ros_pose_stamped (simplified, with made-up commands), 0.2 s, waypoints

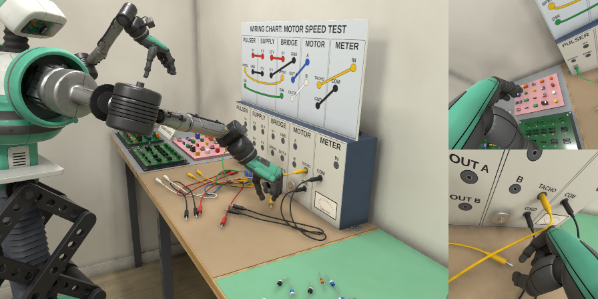R 473 -547 42, 9 6 -99, 56 -83 0, 8, tips 15 31 124, 15 63 125, 6 44 74, -10 40 66, -21 40 60. L 488 -39 353, 0 0 -100, -100 0 0, 96, tips 15 12 123, 21 -106 124, 4 -106 125, -13 -107 122, -28 -104 102. Base. Camera -320 -1164 510, 67 67 -31, 70 -71 -1
right_pose: {position: {x: 0.4732, y: -0.5473, z: 0.0422}, orientation: {x: -0.955, y: -0.291, z: -0.050, w: 0.015}}
right_gripper: {position: 0.0076}
right_thumb: {thumb_x: 0.0151, thumb_y: 0.0308, thumb_z: 0.1243}
right_index: {index_x: 0.0155, index_y: 0.0631, index_z: 0.1252}
right_middle: {middle_x: 0.0064, middle_y: 0.0437, middle_z: 0.0740}
right_ring: {ring_x: -0.0101, ring_y: 0.0404, ring_z: 0.0663}
right_little: {little_x: -0.0211, little_y: 0.0395, little_z: 0.0596}
left_pose: {position: {x: 0.4885, y: -0.0392, z: 0.3533}, orientation: {x: 0.707, y: -0.707, z: 0.002, w: 0.000}}
left_gripper: {position: 0.0960}
left_thumb: {thumb_x: 0.0151, thumb_y: 0.0120, thumb_z: 0.1231}
left_index: {index_x: 0.0211, index_y: -0.1057, index_z: 0.1242}
left_middle: {middle_x: 0.0040, middle_y: -0.1062, middle_z: 0.1253}
left_ring: {ring_x: -0.0125, ring_y: -0.1069, ring_z: 0.1216}
left_little: {little_x: -0.0281, little_y: -0.1044, little_z: 0.1022}
base: {forward: 0.0000, left: 0.0000, turn_left: 0.000}

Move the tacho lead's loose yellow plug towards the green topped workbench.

right_pose: {position: {x: 0.5091, y: -0.5315, z: 0.0286}, orientation: {x: -0.955, y: -0.291, z: -0.050, w: 0.015}}
right_gripper: {position: 0.0080}
right_thumb: {thumb_x: 0.0151, thumb_y: 0.0304, thumb_z: 0.1242}
right_index: {index_x: 0.0151, index_y: 0.0643, index_z: 0.1252}
right_middle: {middle_x: 0.0063, middle_y: 0.0433, middle_z: 0.0738}
right_ring: {ring_x: -0.0102, ring_y: 0.0406, ring_z: 0.0656}
right_little: {little_x: -0.0208, little_y: 0.0395, little_z: 0.0597}
left_pose: {position: {x: 0.4885, y: -0.0391, z: 0.3533}, orientation: {x: 0.707, y: -0.707, z: 0.000, w: 0.000}}
base: {forward: 0.0002, left: -0.0001, turn_left: 0.001}
